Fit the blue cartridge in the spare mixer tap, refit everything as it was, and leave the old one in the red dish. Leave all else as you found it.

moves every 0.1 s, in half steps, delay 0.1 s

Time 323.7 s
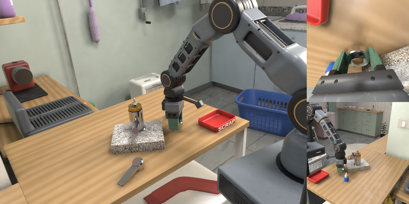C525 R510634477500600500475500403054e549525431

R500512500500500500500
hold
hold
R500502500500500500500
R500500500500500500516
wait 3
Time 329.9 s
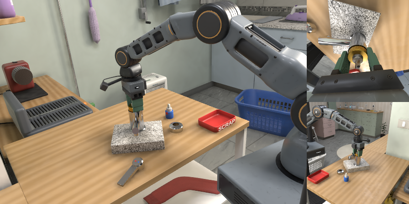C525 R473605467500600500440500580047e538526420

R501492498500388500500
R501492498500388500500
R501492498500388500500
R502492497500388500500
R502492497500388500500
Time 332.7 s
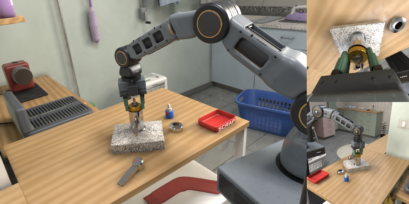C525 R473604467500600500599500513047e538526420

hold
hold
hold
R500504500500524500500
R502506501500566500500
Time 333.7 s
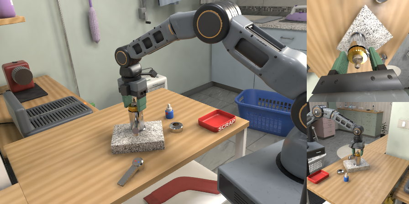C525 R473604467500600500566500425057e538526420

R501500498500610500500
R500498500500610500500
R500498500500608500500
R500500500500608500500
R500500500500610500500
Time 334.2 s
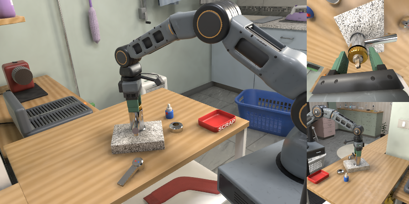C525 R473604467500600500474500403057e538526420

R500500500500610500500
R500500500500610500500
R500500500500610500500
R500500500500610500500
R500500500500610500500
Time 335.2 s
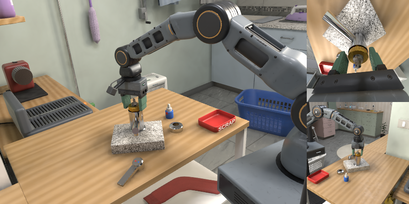C525 R473604467500600500421501561057e538526420

R502500501502610501500
R502500501502610501500
R500500500500586500480
R500500500500544500500
R500500500
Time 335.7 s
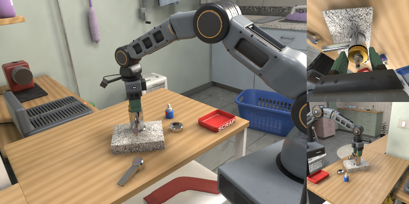C525 R473604467500600500487500599057e538526420

hold
hold
hold
hold
hold
R500498500500476500500
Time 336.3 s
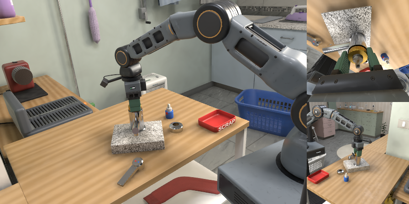C525 R473604467500600500487500599047e538526420

R500498500500434500500
R500496500498402499500
R501496498498390499500
R501494498498388499500
R501494498498388499500
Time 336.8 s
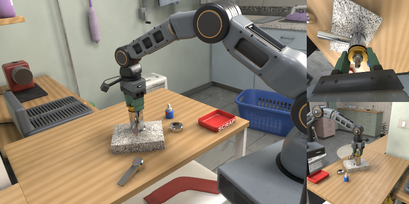C525 R473604467500600500426500568047e538526420

R501494498498388499500
R501494498498388499500
R501494498498388499500
R502494497498390499500
R502494497498390499500
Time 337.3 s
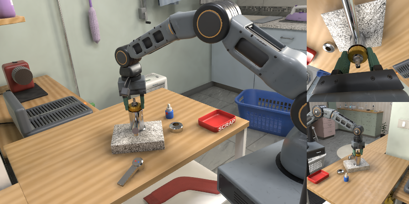C525 R473604467499600500403499475047e538526420

R504494497499388497500
R504494497499388497500
R504494497499388497500
R504494497501388498500
R504494497501388498500
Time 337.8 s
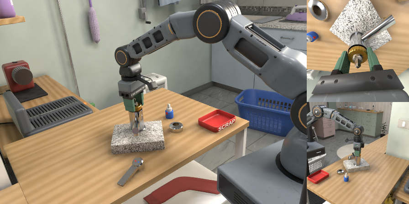C525 R473604467499600500469500405047e538526420

R503494499501388498500
R503494499501388498500
R503494499500388500500
R503494499500388500500
R503494499500390500500
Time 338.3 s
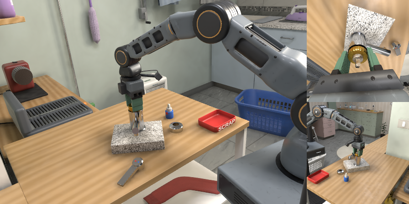C525 R473604467500600500563500422047e538526420

R503494499500390500500
R502494501500388500500
R502494501500388500500
R502494501500412500500
R502494501500454500500
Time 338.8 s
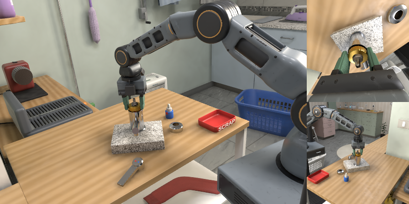C525 R473604467500600500600500509047e538526420

hold
hold
hold
R502494501500500500510
hold
hold
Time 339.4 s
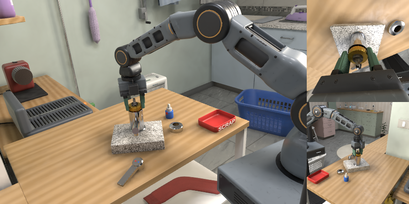C525 R473604467500600500598500521047e538526420

hold
R500504500500524500500
R501506498500566500500
R501506498500598500500
R500504500500608500500
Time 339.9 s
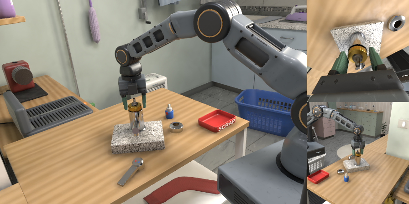C525 R473603467500600500600500491057e538526420

R500502500500608500500
R500500500500610500500
R500498500500610500500
R500498500500610500500
R500500500500610500500
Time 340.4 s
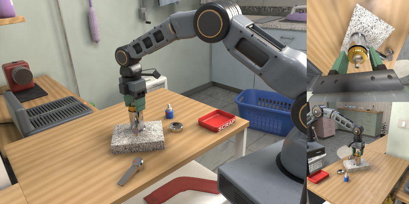C525 R473604467500600500548500412057e538526420

R500500500500610500500
R500500500500608500500
R500500500500608500500
R500500500500610500500
R500500500500610500500
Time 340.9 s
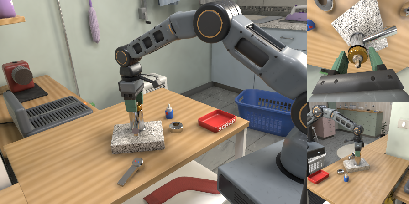C525 R473604467500600500454500411057e538526420

R500500500500610500500
R500500500500610500500
R500500500500610500500
R502498501500608500500
R502498501500608500500
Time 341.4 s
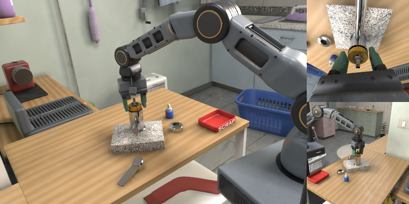C525 R473604467500600500401500489057e538526420

R500500500500610500500
R500500500500610500500
R500500500500610500500
R500500500502610501500
R500500500502610501500
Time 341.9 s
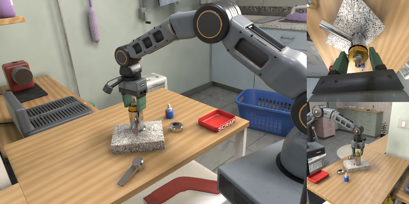C525 R473604467500600500436500577057e538526420

R500500500500586500480
R500500500500544500500
R500500500
hold
hold
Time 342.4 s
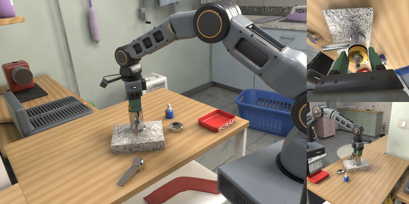C525 R473604467500600500479500598047e538526420

hold
R501498498500476500500
R501498498498434499500
R501496498498402499500
R501496498500390500500
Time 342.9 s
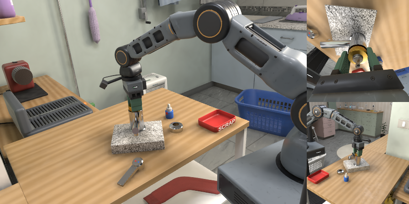C525 R473604467500600500452500588047e538526420

R501494498498388499500
R501494498498388499500
R501494498498388499500
R501494498498388499500
R501494498498388499500
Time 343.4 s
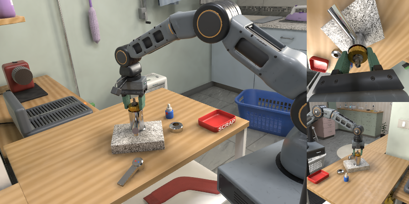C525 R473604467500600500400500507047e538526420

R503494499498388499500
R503494499500388500500
R503494499500388500500
R504494497501388498500
R503494499500388500500
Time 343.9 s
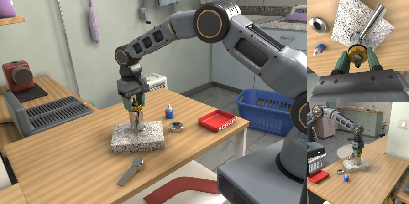C525 R473604467499600500440500420047e538526420

R503494499500388500500
R503494499501388498500
R503494499500388500500
R503494499500390500500
R503494499500390500500
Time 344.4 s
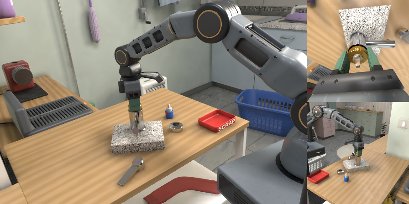C525 R473604467500600500535500407047e538526420

R503494499500388500500
R503494499500388500500
R503494499500388500500
R502494501500388500500
R502494501500388500500
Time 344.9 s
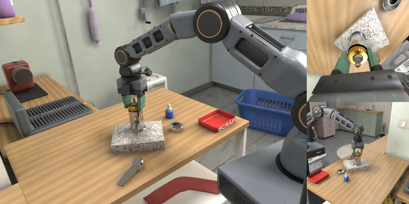C525 R473604467500600500598500479047e538526420

R502494501500412500500
R502494501500456500500
R502494501500488500500
hold
hold
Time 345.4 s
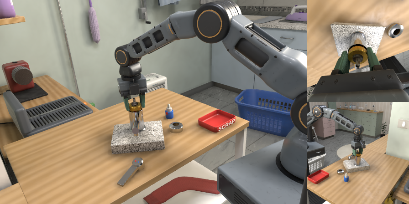C525 R473604467500600500596500528047e538526420

R502494501500500500510
hold
hold
hold
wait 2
R501502498500524500500
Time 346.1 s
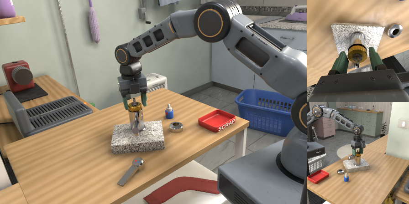C525 R473603467500600500596500528057e538526420

R501504498500564500500
R500506500500596500500
R500504500500608500500
R500500500500610500500
R500500500500610500500
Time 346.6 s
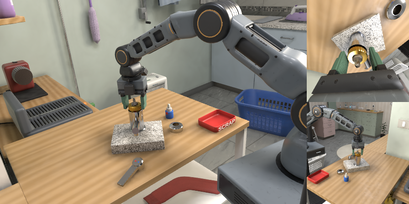C525 R473603467500600500592500461057e538526420

R500500500500610500500
R500500500500610500500
R500500500500610500500
R500500500500610500500
R500500500500608500500
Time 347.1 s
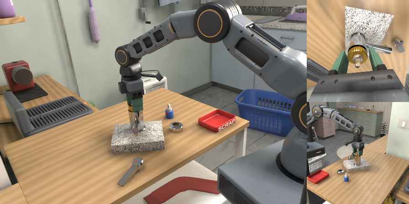C525 R473604467500600500518500402057e538526420

R500498500500608500500
R500500500500610500500
R500500500500610500500
R500500500500610500500
R500500500500610500500
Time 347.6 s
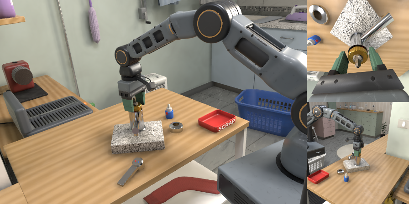C525 R473604467500600500429500430057e538526420

R500500500500610500500
R502500501500610500500
R502498501500610500500
R500500500500608500500
R500500500500608500500
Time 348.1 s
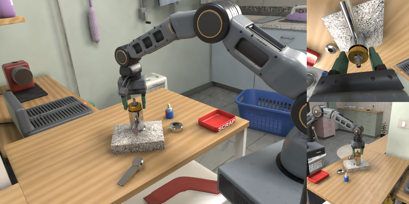C525 R473603467500600500402500521057e538526420

R500500500500610500500
R500498500500610500500
R500500500500610500500
R500500500500586500480
R500500500500544500500
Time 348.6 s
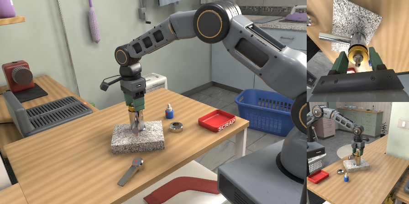C525 R473604467500600499461501592057e538526420

hold
hold
hold
hold
R501500498500476500500
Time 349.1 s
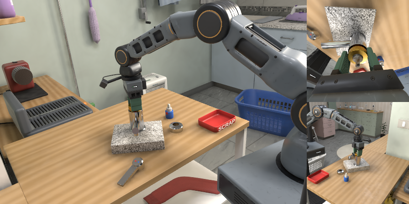C525 R473603467500600499472500596047e538526420

R501498498500434500500
R501498498500402500500
R501496498500390500500
R501496498500386500500
R501494498500386500500
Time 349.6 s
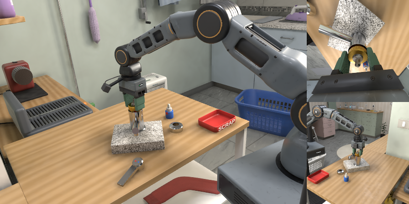C525 R473603467500600500417500556047e538526420

R501494498500386500500
R501494498500388500500
R501494498500388500500
R501494498500388500500
R503494499500386500500
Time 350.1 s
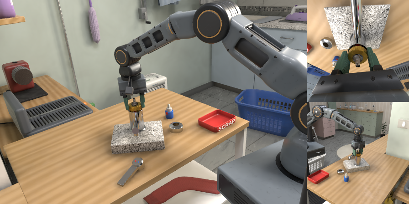C525 R473603467500600500408500461047e538526420

R503494499498386499500
R503494499498386499500
R503494499498388499500
R503494499500388500500
R503494499498388499500
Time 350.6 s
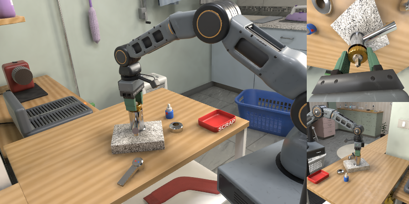C525 R473603467500600500483500401047e538526420

R503494499498386499500
R503494499498386499500
R503494499498388499500
R503494499498388499500
R503494499498388499500
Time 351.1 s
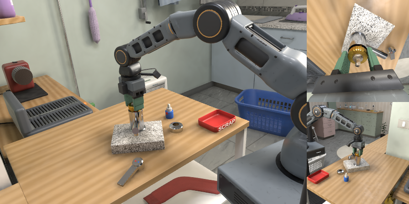C525 R473603467500600500574500433047e538526420

R503494499498388499500
R502494501498390499500
R502494501498388499500
R502494501498412499500
R502496501500454500500
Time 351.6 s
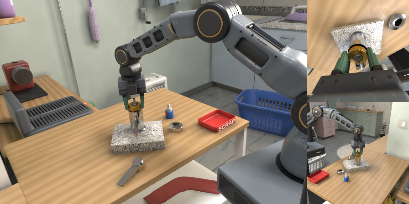C525 R473602467500600500597500525047e538526420

R500502500
hold
hold
R501490498
R501478498
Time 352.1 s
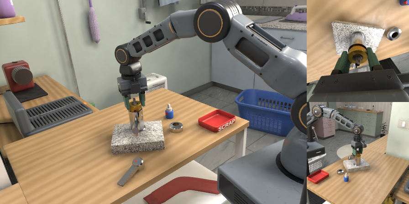C525 R473602467500600500593500536047e538525420

R500464500
R499458502
R500458500
R500464500
R500476500
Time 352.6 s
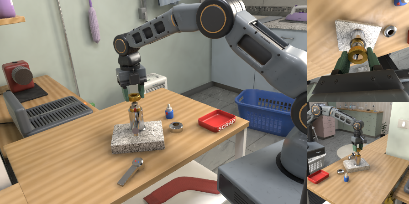C525 R473592467500600500593500536047e540523419

hold
hold
hold
R496484491500520500500
R489470475500544500500
R475482447501570498500
